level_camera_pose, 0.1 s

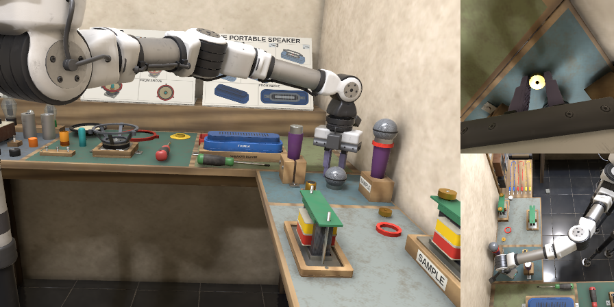R 285 314 909, 0 100 1, 86 0 -51, 24. Base. Camera 329, 1 29 96, 100 -5 0
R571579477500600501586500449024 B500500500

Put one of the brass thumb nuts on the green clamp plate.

R571577477500600501586500449000
